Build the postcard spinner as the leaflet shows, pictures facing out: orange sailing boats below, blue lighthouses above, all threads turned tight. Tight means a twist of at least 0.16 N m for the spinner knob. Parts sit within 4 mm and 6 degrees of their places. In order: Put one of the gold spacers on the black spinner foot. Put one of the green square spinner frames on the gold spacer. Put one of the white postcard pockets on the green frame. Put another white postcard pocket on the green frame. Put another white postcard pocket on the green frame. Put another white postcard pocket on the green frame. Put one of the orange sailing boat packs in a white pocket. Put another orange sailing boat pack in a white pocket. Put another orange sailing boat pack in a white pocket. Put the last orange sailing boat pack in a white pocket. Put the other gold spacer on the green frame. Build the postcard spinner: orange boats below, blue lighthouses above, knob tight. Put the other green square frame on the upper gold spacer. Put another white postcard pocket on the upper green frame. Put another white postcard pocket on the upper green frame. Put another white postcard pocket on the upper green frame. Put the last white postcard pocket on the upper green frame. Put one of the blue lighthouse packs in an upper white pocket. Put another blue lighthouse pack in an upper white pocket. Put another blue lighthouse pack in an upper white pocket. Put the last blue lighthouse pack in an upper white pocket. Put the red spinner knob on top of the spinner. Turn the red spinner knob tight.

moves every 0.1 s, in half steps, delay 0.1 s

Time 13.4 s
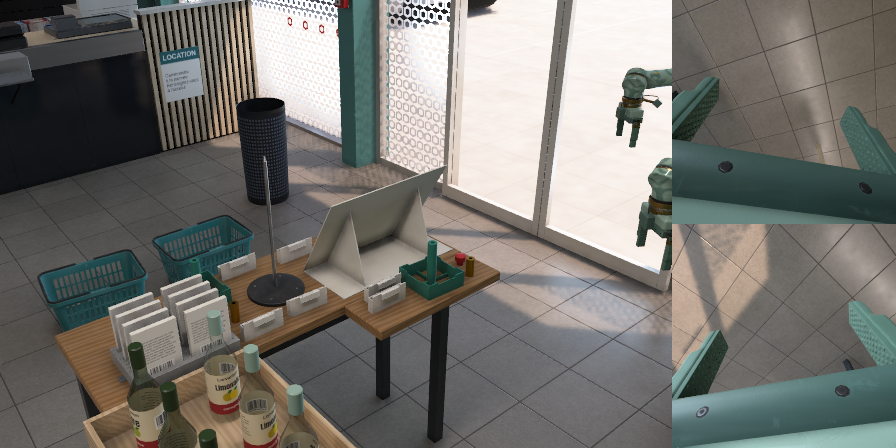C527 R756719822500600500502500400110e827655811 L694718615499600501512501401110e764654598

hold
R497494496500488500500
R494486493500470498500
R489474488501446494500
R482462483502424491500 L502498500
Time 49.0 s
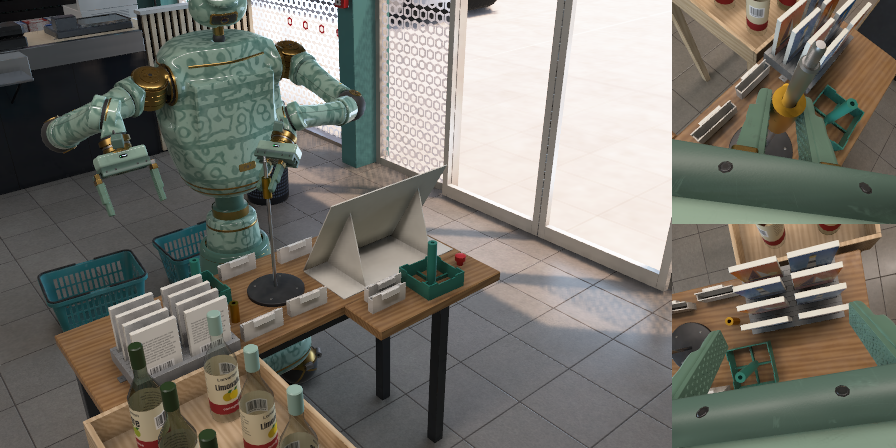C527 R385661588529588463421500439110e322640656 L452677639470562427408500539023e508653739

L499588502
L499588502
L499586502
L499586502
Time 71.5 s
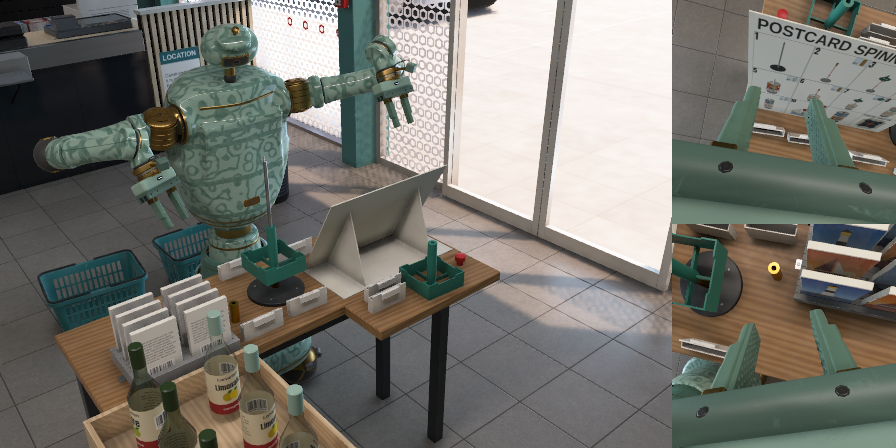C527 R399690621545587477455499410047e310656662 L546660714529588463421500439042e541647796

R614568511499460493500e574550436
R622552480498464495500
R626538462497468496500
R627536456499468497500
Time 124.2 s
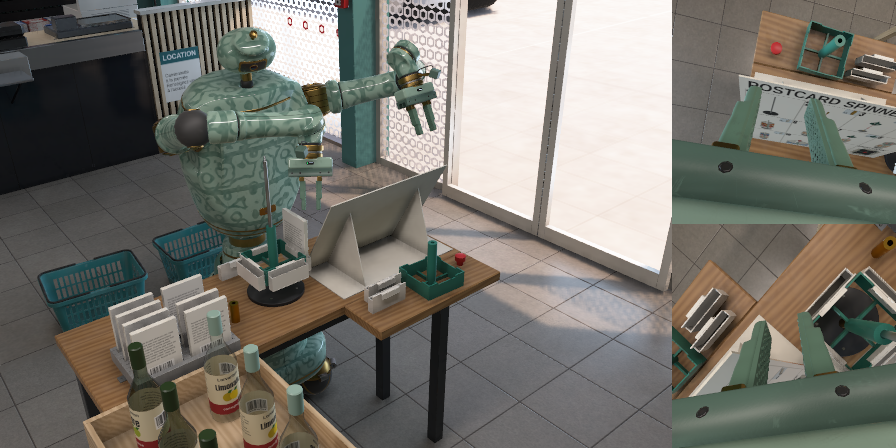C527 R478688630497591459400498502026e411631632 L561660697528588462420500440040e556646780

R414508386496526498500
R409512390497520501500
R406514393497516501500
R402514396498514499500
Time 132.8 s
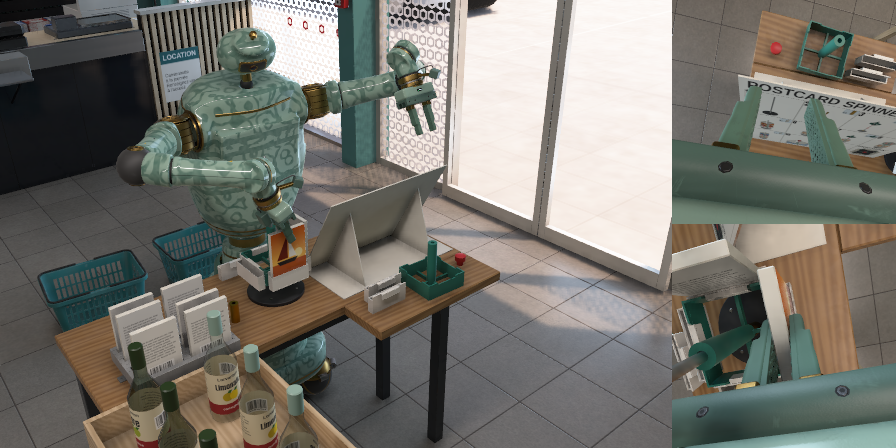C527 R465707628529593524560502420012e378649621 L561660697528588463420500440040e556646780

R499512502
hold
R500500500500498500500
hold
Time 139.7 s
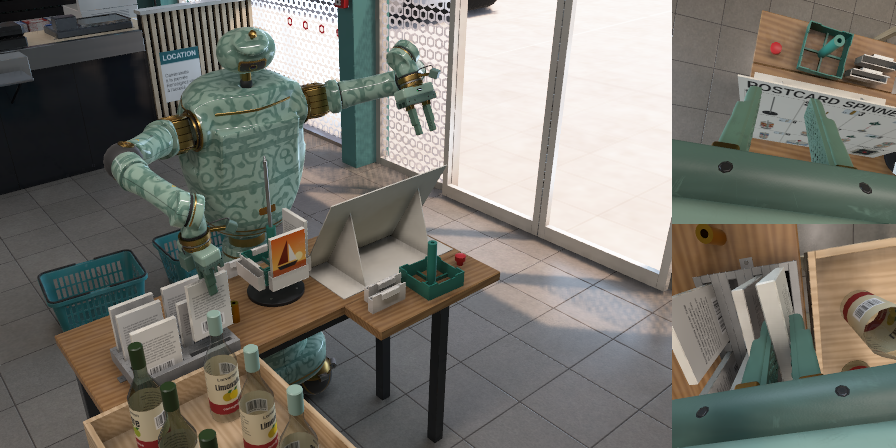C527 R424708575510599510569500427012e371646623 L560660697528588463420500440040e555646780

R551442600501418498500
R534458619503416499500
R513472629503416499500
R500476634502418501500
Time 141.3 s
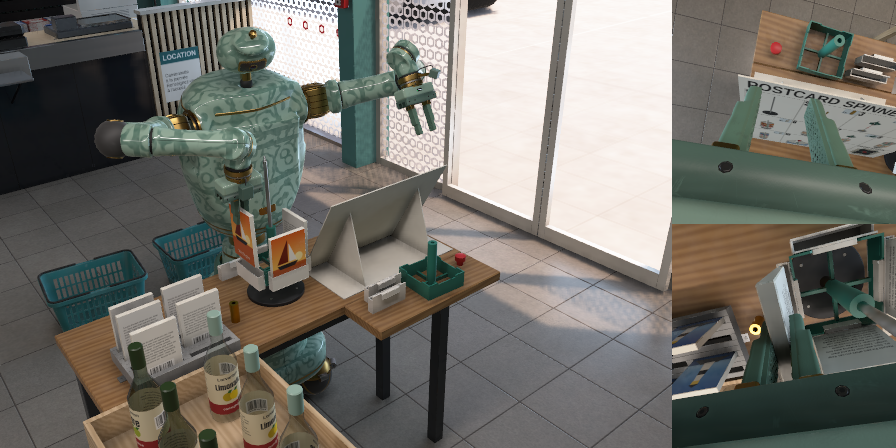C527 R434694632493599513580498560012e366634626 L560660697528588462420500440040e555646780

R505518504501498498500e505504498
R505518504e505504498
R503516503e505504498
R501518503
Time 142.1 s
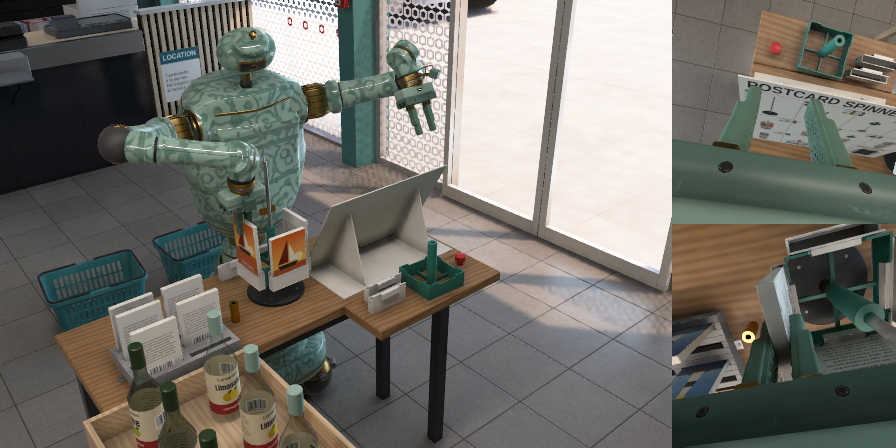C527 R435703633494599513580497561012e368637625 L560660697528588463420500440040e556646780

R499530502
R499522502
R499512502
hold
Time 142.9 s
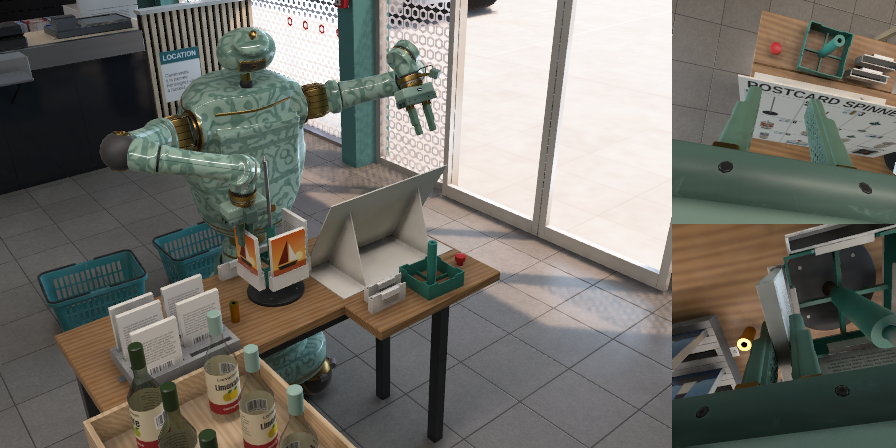C527 R435711633494599513580497561012e369641624 L560660697528588462420500440040e556646780

R499500502500500500514
hold
hold
hold
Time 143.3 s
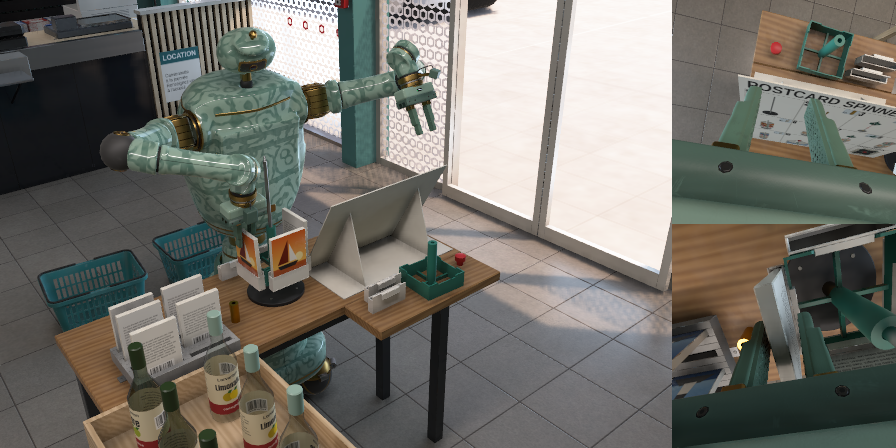C527 R435711633494599513580497561026e369641624 L561660697528588463420500440040e556646780

R500496500
R500478500
R498456499
R496444494500506500500
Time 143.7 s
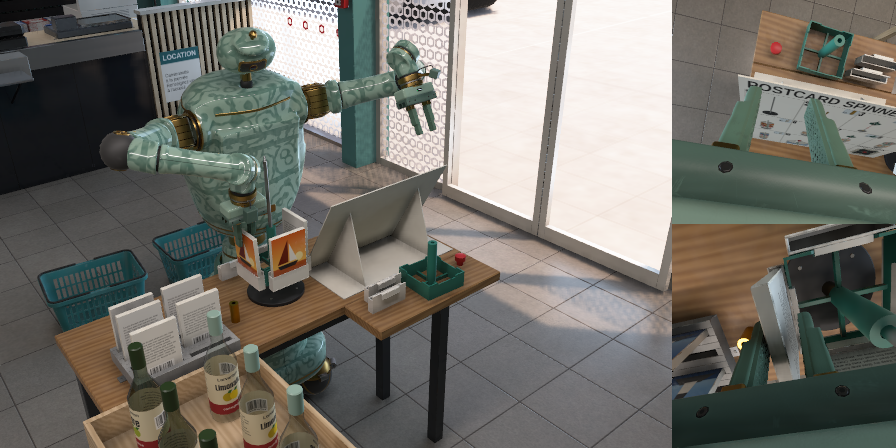C527 R435709633494599513580497561026e369640624 L561660697528588463420500440040e556646780

R490442484502514501500
R473452453505540504500
R453466421508564506500
R428484408511576505500
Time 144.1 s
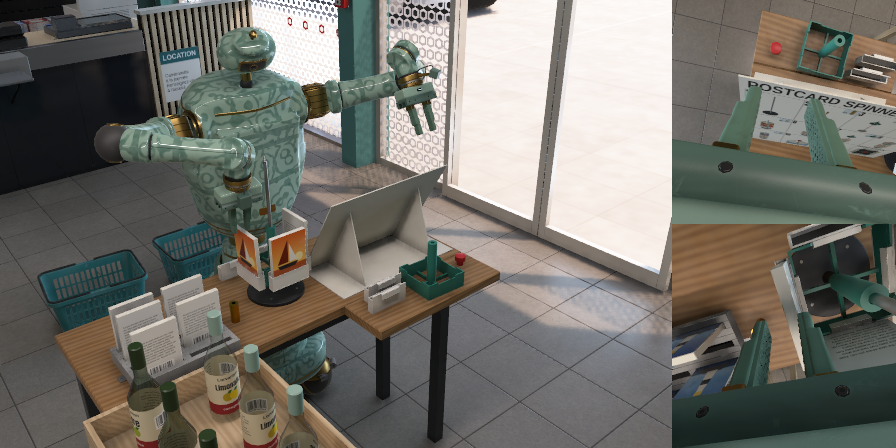C527 R433698628495599515587497549026e364636626 L561660697528588462420500440040e556646780

R410496408514578504500
R397502413512574503500
R390506419510570502500
R386510422511566501500
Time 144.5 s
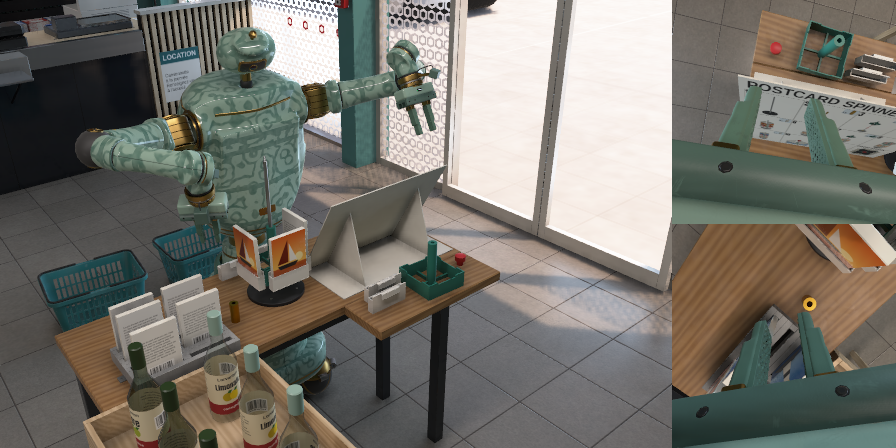C527 R415696609503597526600498496026e351641630 L560660697528588462420500440040e556646780

R389512421512566499500
R391510415507568499500
R396512415507568499500e481510513
R408522423505560498500
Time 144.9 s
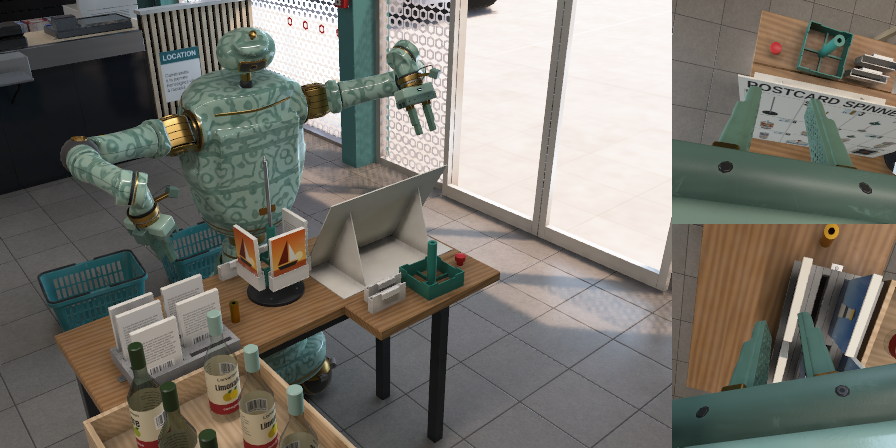C527 R392698592518594528586499449026e340647634 L560660697528588462420500440040e556646780

R425532433503550499500
R454546457500532500500
R481548480500514500500
R495532496
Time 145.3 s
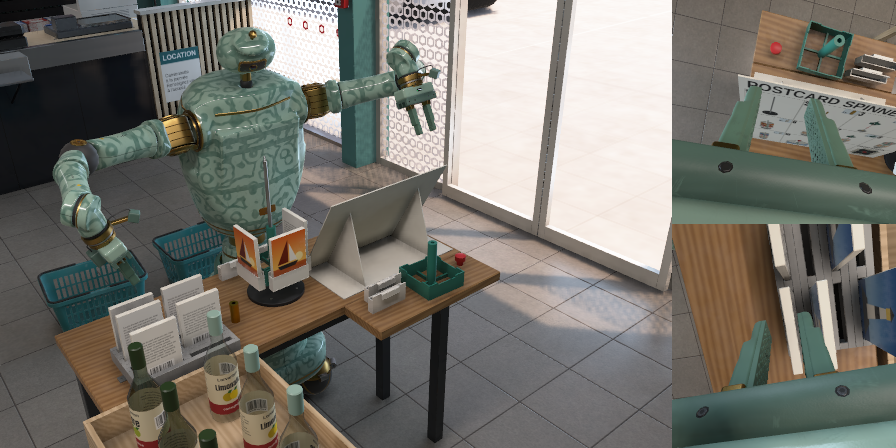C527 R377704579529593524563500422026e339649634 L560660697528588462420500440040e556646780

hold
R500500500
hold
hold
R502518501500502500500
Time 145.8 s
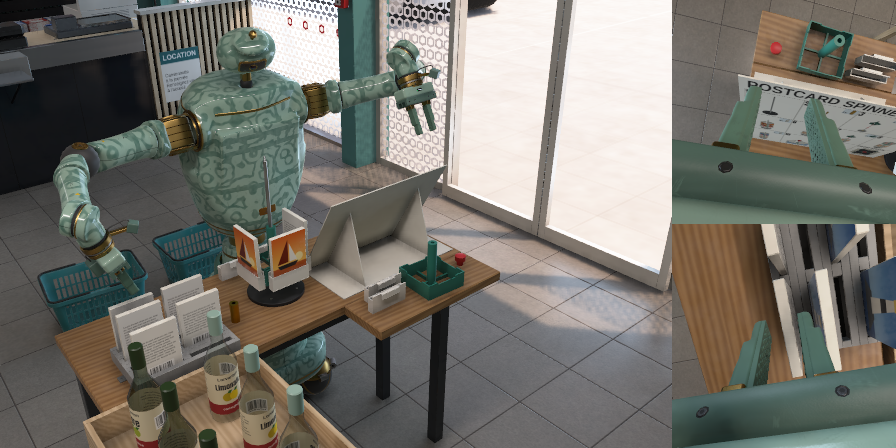C527 R376708578530593523561500421026e339651634 L560660697528588462420500440040e556646780

R502538501498502499500
R502550501
R501552503
R499550502
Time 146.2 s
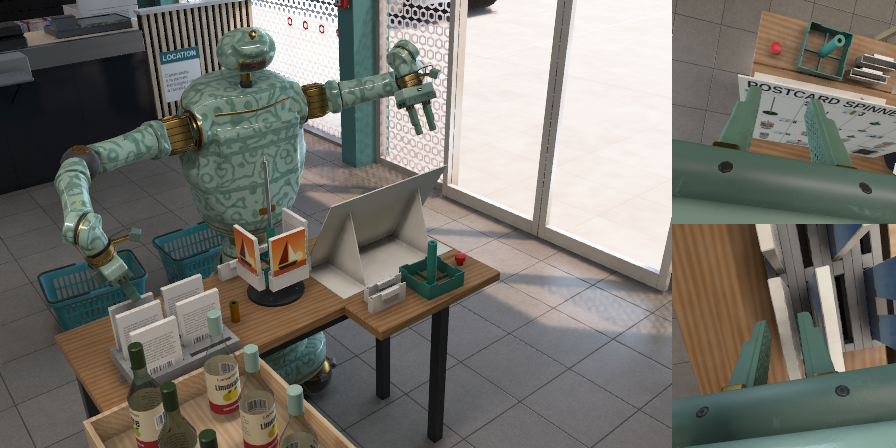C527 R377715578530593522561499421026e339653634 L560660697528588463420500440040e556646780

R500544500
R500526500
hold
hold
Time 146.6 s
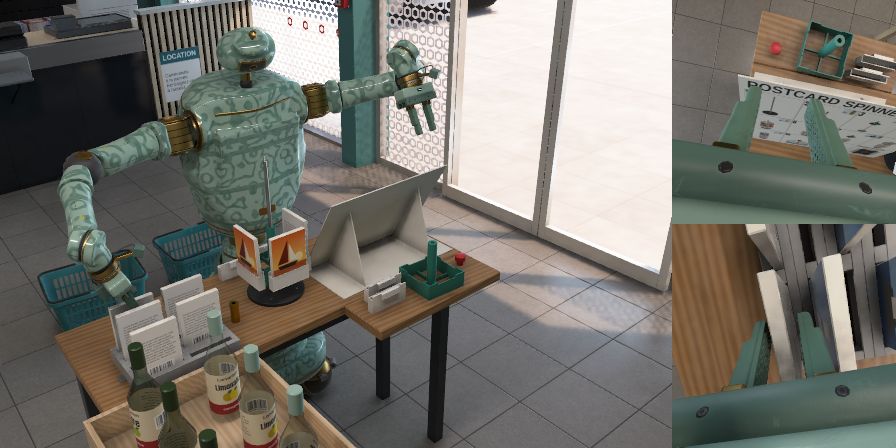C527 R377724578530593522561499420026e341655633 L560660697528588463420500440040e556646780

R499498502500500500493
hold
R500500500
R500500500500500500493
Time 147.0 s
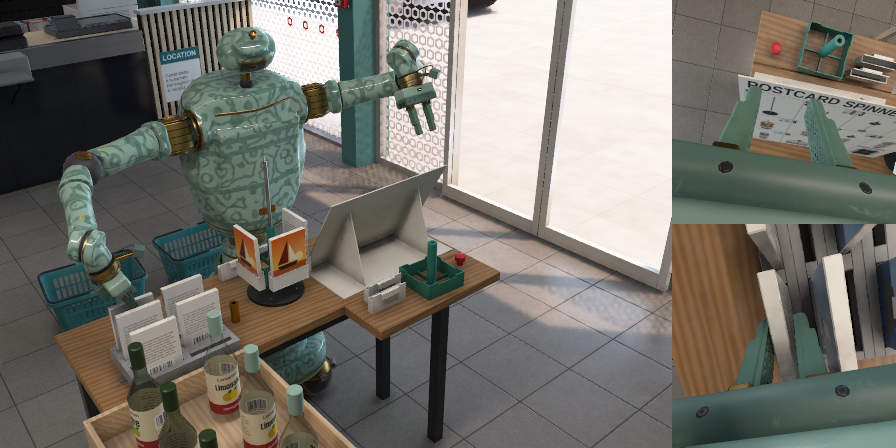C527 R377724578530593522561499420019e340655633 L560660697528588462420500440040e556646780

hold
R499498502500500500496
hold
R500498500
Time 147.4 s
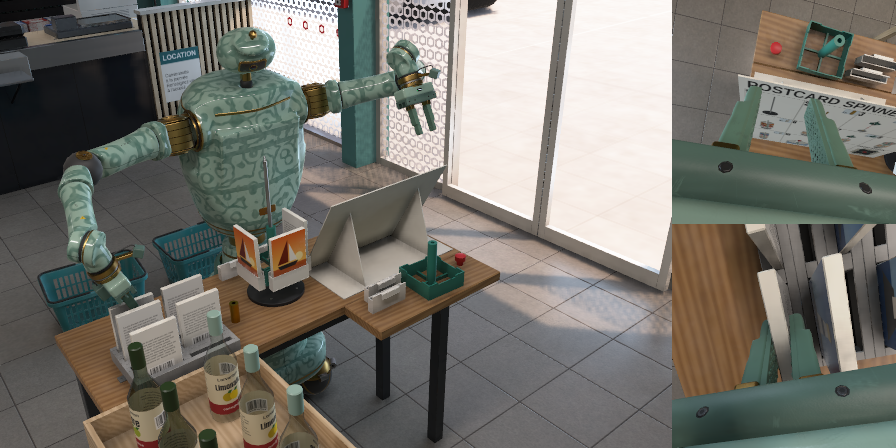C527 R377724578530593522561500420012e341655633 L560660697528588463420500440040e556646780

hold
hold
R500474500
R499450502
R499432502
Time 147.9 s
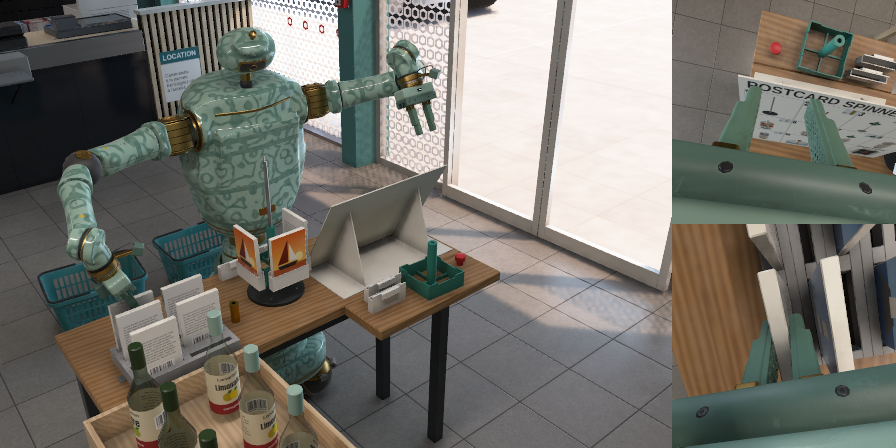C527 R377721578530593522560500420012e340655633 L560660697528588463420500440040e556646780

R499428502
R498428499
R500438500
R500462500
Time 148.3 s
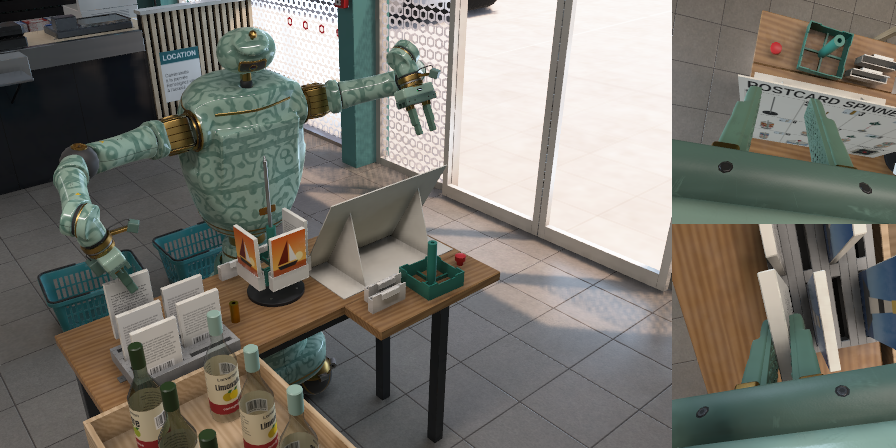C527 R377707578530593522561499420012e339651634 L560660697528588463420500440040e556646780

R499486502
hold
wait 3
R501500503
hold
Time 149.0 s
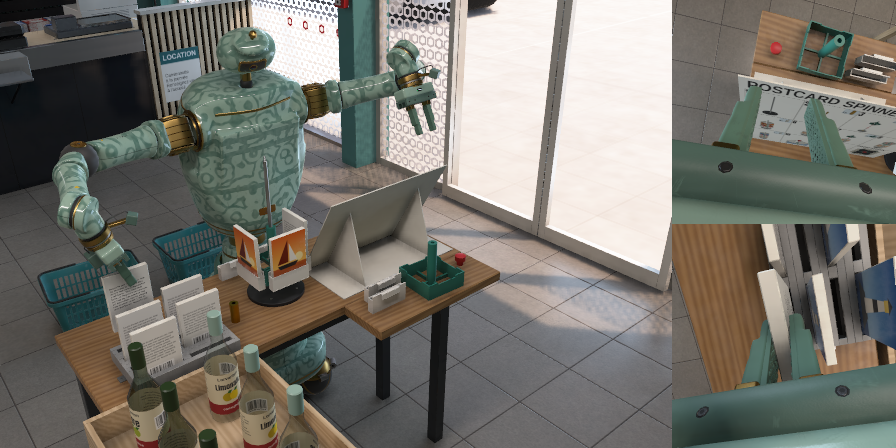C527 R377704578530593522561499421012e339650634 L560660697528588463420500440040e556646780

hold
hold
R500496500 L499496502
R499486502e499488502 L499486502e498490499
R499472502e500478504 L498472504e495478502
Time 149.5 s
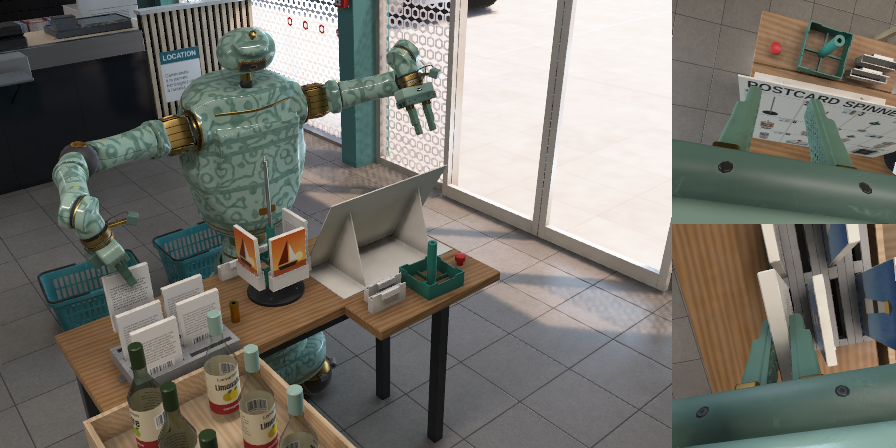C527 R377703578530593522561500421012e339650635 L560660697528588463420500440040e556646780

R499460502498500499500e500474504 L498460504498500499500e492468503
R499460502e500476504 L498458504e496466500
R499468502e501480503 L499468502e496472498
R500476500e504482502 L498478499e498478499
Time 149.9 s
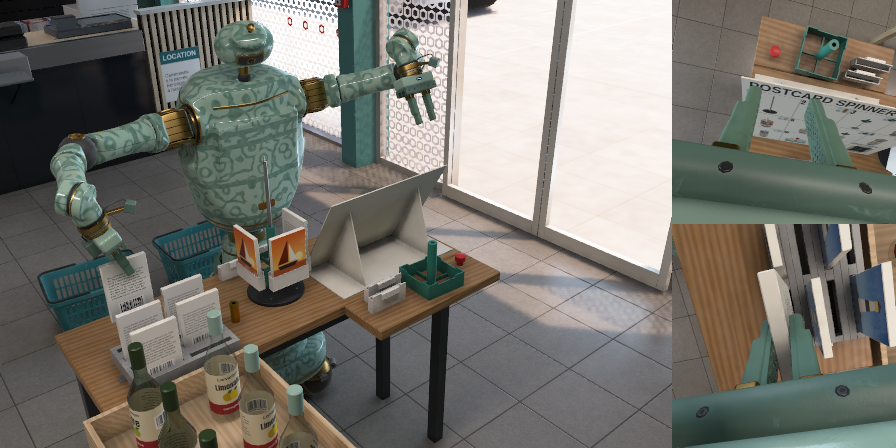C527 R377696578530593521561499421012e339645635 L560652697529588462420500440040e554640780

R500476500e504482502 L499480502e497478501
R499476502e504480502 L499478502e497478503
R501472503e504476502 L499472502e497472501
R499468502e504470502 L499468502e495466502
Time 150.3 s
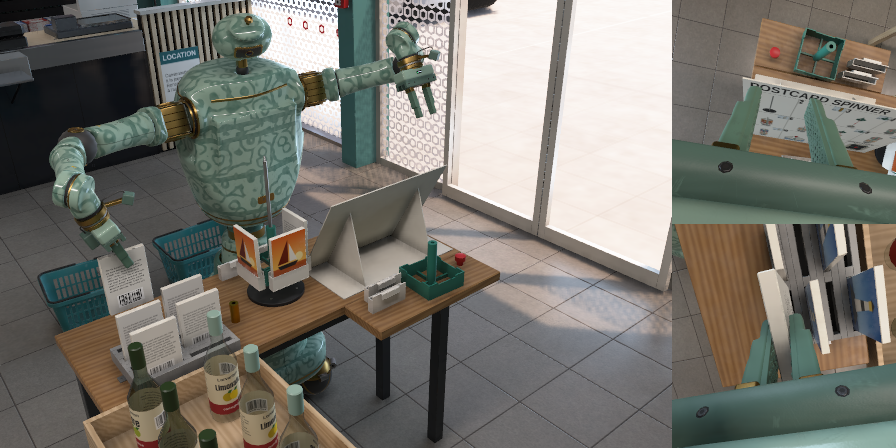C527 R377691579530593522561499421012e339641635 L560647697529588462420500440040e554635780

R500464500e505466502 L499466502e495462502
R499464502e505466502 L499466502e495464502
R499458502e505460502 L500456500e493456501
R500454500e508456502 L500454500e493452501
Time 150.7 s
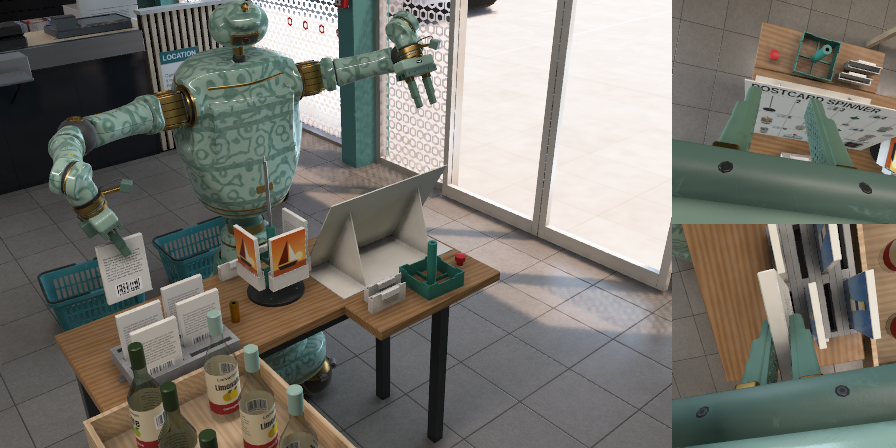C527 R377683578530593522561499421012e340635636 L560640697529588462420500440040e552627781

R500454500e508456502 L499454502e492452503
R502458501e506458501 L499460502e495456502
R499458502e505460502 L500460500e493458501
R499462502e505464502 L500462500e496462500
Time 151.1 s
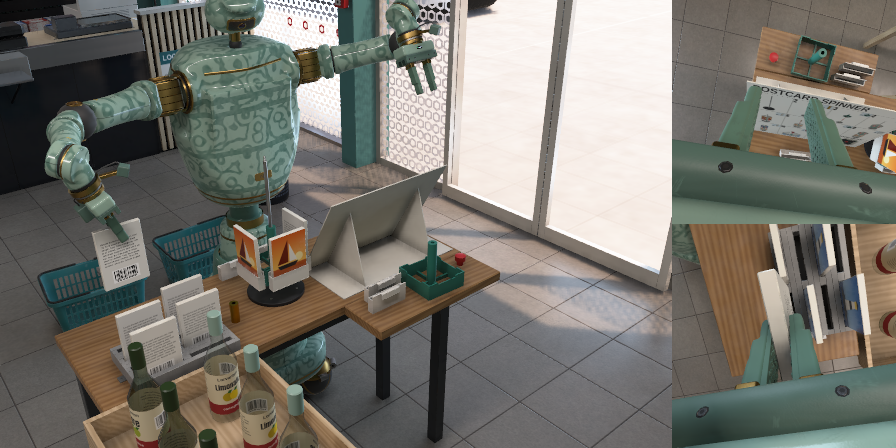C527 R377674578530593522561499421012e342625636 L560630697529588462420500440040e551617781

R500462500e506462501 L500462500e495460502
R500462500e509464500 L500464500e495460502
R500460500e508464502 L502460501e496458500
R501460503e508460502 L502460501e496456500
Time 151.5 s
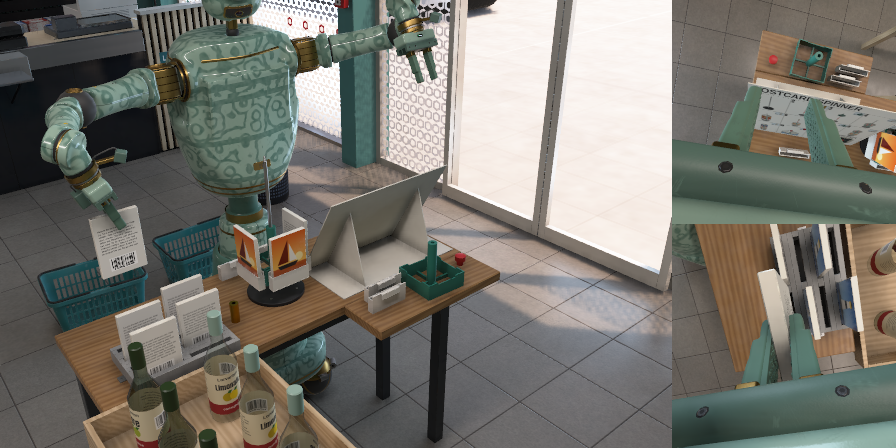C527 R377666578530593522561499421012e343617636 L560623697528588462420500440040e550609781

R499466502e508460502 L500466500e495458502
R500476500e507472499 L499478502502500501500e497470503
R500488500 Le498484499
R500498500502500501500
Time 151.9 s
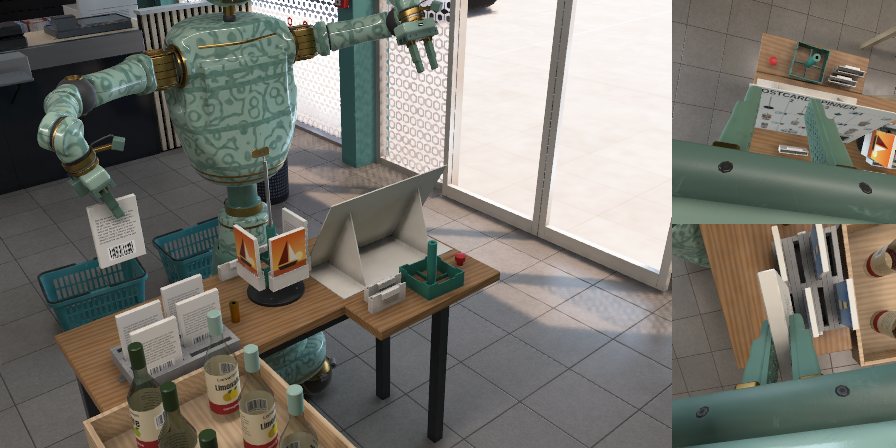C527 R377660578530593522561499421012e344610637 L560616697528588463420500440040e549601782

L501498498
L500496500
hold
R500496504
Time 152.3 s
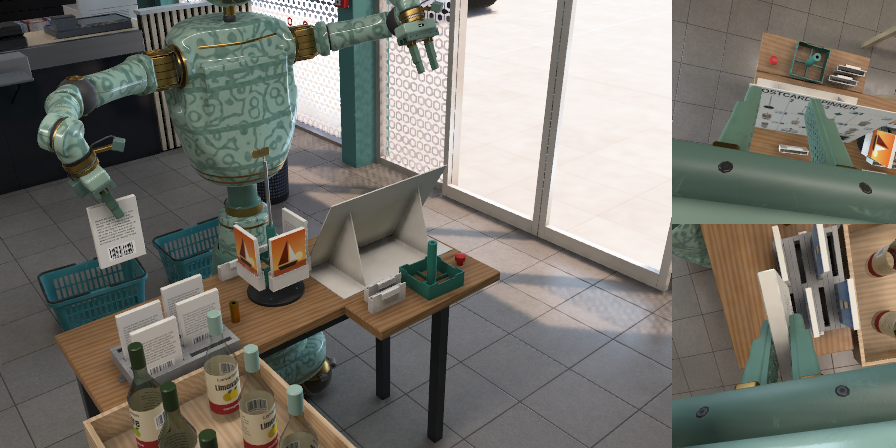C527 R377660578530593522561500421012e345610636 L560617697528588463420500440040e549600781

R505502518
R512510536
R522518567
R536522594
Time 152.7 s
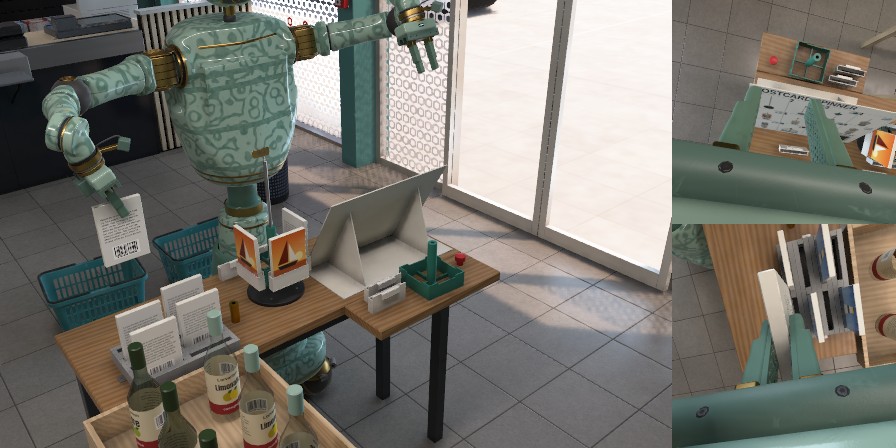C527 R379662583529593522561500421012e341611638 L561617696528588463420500440040e549600781

R549520610499500497500
R557518616
R565514618
R569510613501500498500
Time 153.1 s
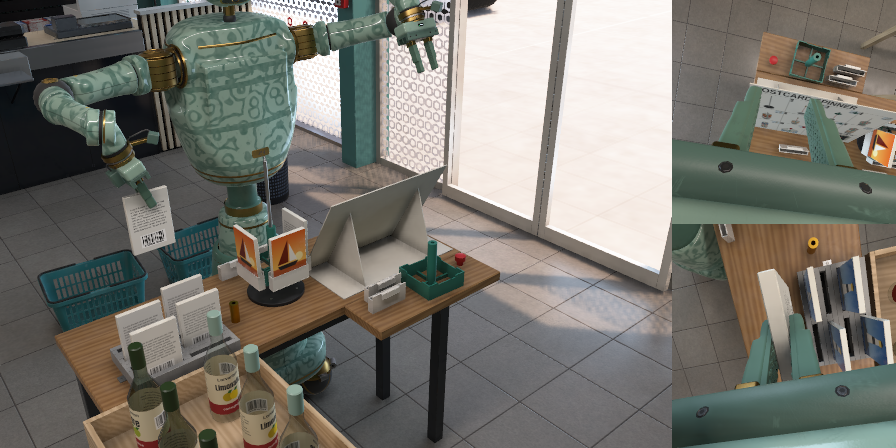C527 R390667606530593521561498421012e326614647 L560616697528588463420500440040e549600781

R573506610
R575504609
R580508609501500498500
R582514604e531500475
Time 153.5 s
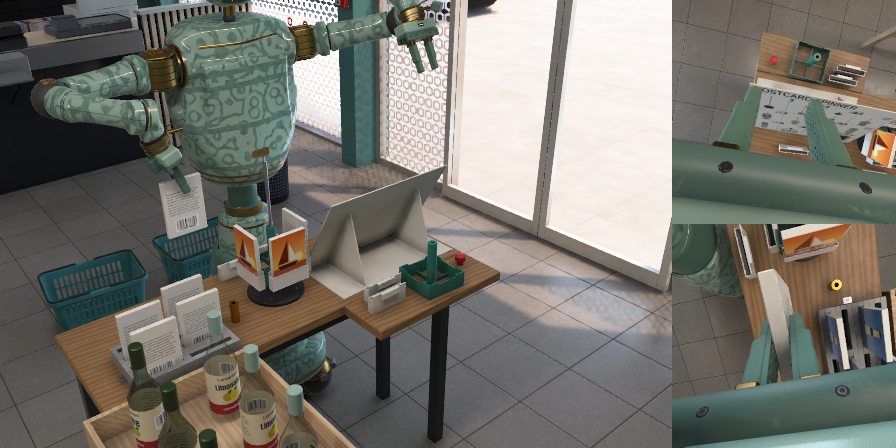C527 R405668629530593520561498420012e324614649 L560616697528588463420500440040e549600781

R587522597e545500464
R592530593e565510455
R594540583501500498500e582520452
R595550572
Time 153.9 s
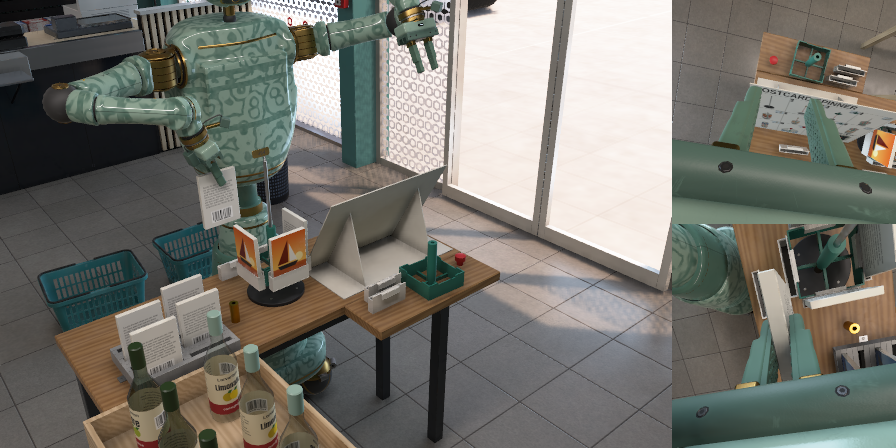C527 R424674649530593521561498420012e334616642 L560616697528588463420500440040e549600781

R583560558
R568564544
R542560528
R520554514
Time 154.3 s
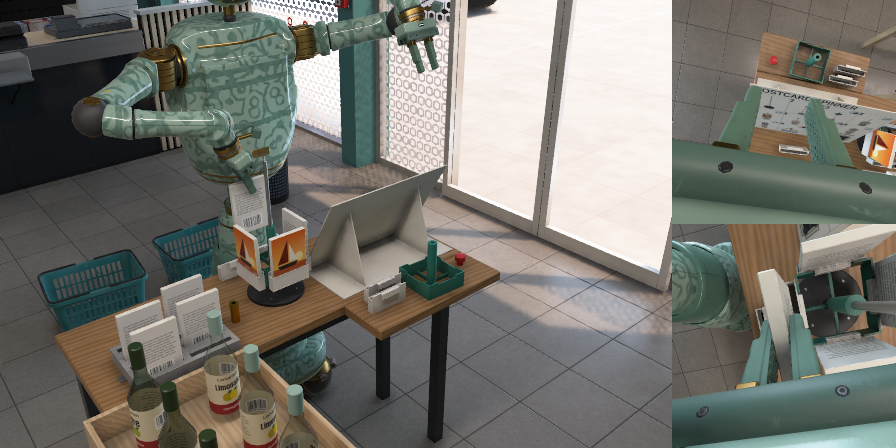C527 R440687660530593521561498421012e352622634 L561617697528588463420500440040e549600781

R507534503
R500514500
R500502500498500499500
hold
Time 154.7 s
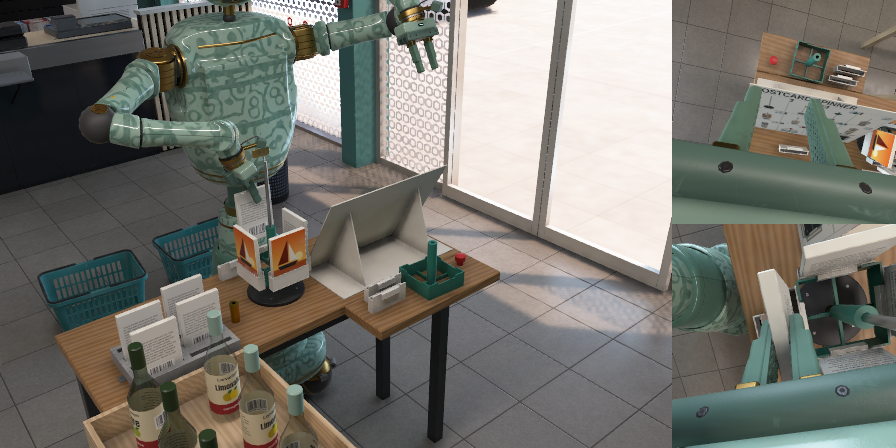C527 R441693661531593521560498420012e356627634 L560616697528588463420500440040e549600781

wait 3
R498498499
hold
hold
R500498500
hold
hold
R502506496
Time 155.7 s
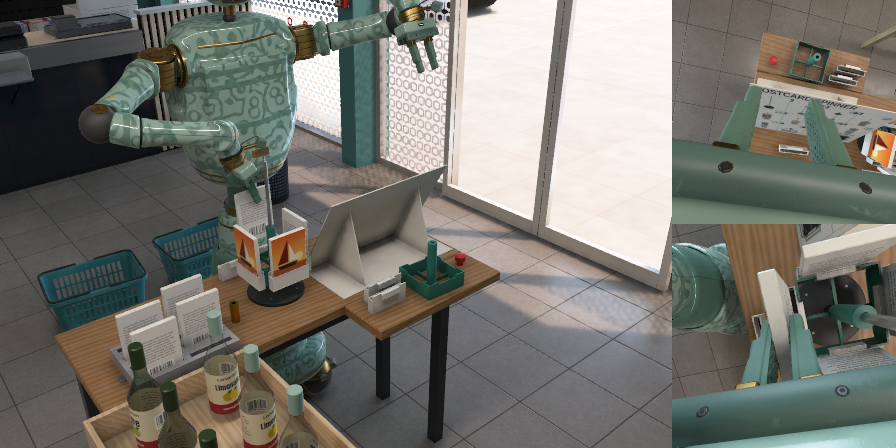C527 R441693661531593520560497420012e356627634 L560616697528588463420500440040e549600781

R501514494
R502518492499500502500
R503518493
R502516495
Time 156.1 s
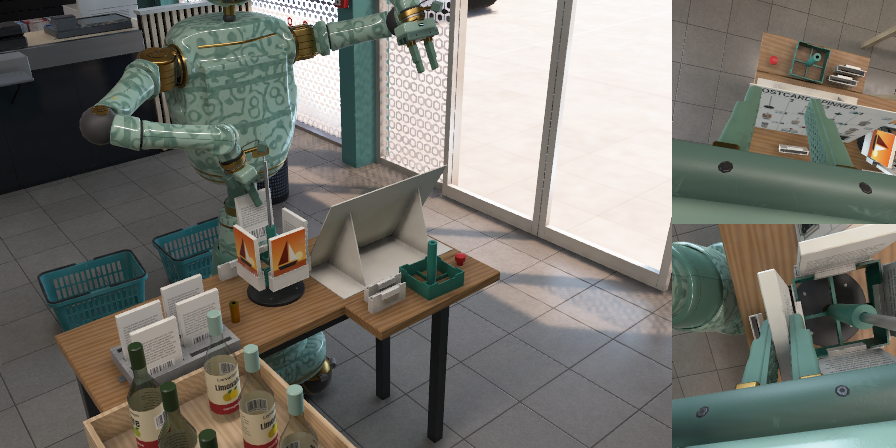C527 R441695659530593520560497420012e356628634 L560616697528588463420500440040e549600781

R501518498
R500524500
R500532500
R500538500
